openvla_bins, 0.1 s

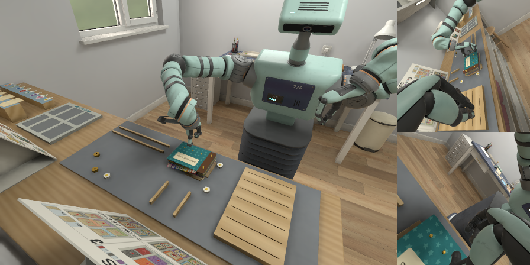R -17 35 720, 2 86 51, 40 -47 79, 24, tips 13 14 91, 13 65 92, 5 36 63. L 361 -37 562, -2 81 59, 100 -2 6, 0, tips 12 -34 104, 18 -42 105, 4 -41 105. Base. Camera 1345, 2 -81 -58

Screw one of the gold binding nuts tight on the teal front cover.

128 128 128 128 128 128 159 129 121 131 130 134 130 128 140 141 128 128 128 128 128 128 0 128 128 128 128 128 128 128 128 128 128 128 128
